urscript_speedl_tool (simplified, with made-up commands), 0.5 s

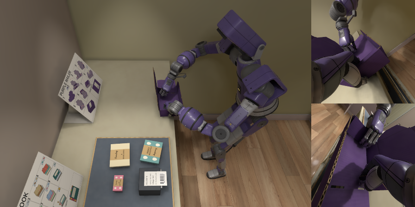R 76 1191 1174, -29 95 12, -36 1 -93, 2, tips 14 36 123, 20 50 122, 4 56 125, -13 53 122. L 103 1185 984, -18 98 3, 7 4 -100, 25, tips 16 -37 122, 21 -76 125, 4 -78 124, -13 -80 122. Base. Camera 2048, 1 74 67, 100 -1 0

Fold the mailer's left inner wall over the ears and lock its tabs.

right: speedl(in_tool([0.002, 0.000, 0.006, 0.00, 0.00, 0.00]), a=5)
right: rq_move(231)
right: set_thumb([0.001, -0.004, 0.001])
right: set_index([0.000, 0.000, 0.000])
right: set_middle([0.000, 0.000, 0.000])
right: set_ring([0.000, 0.000, 0.000])
left: speedl(in_tool([-0.003, 0.018, 0.001, 0.17, -0.14, 0.02]), a=5)
left: rq_move(241)
left: set_thumb([0.000, -0.006, 0.000])
left: set_index([-0.001, 0.007, -0.001])
left: set_middle([0.000, 0.008, -0.001])
left: set_ring([0.000, 0.012, 0.000])
set_base([0.000, 0.000, 0.000])
